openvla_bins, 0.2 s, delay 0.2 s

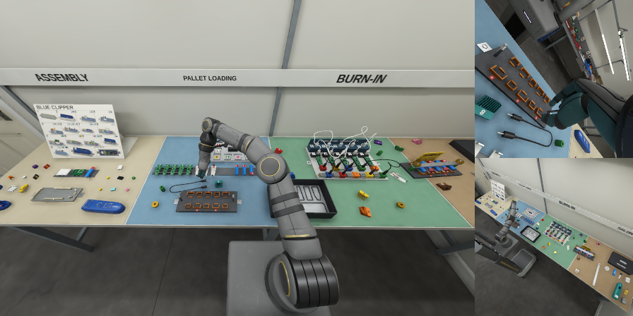R -154 71 707, -26 62 74, -14 73 -66, 10, tips 13 23 104, 13 55 105, 5 37 63. Base. Head 0 48. Camera 698, 0 -67 -74

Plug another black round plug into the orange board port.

128 133 133 128 128 128 32 128 128 128 128 128 128 128 128 128 128 128 128 128 128
